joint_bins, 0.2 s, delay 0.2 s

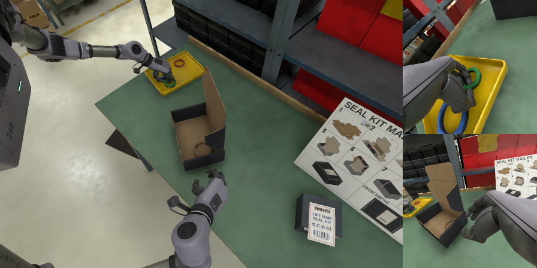R joints -3 23 95 -102 61 165, 432 -149 176, -13 70 -70, 96 28 10, 29, tips 15 25 124, 23 70 125, 5 69 125, -13 69 122, -33 70 109. L joints -12 42 67 -95 33 121, 399 463 2, 4 -1 -100, -96 26 -4, 0, tips 16 -34 107, 21 -54 109, 5 -43 72, -11 -40 64, -27 -38 58. Torso joints 617. Base. Camera 400 -399 841, 9 52 -85, 96 -27 -6

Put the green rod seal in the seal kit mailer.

128 128 128 128 128 128 79 128 128 128 128 128 128 128 128 128 128 128 128 128 128 128 122 139 143 124 128 147 0 128 128 128 128 128 128 128 128 127 128 128 127 128 128 127 128 128 128 128
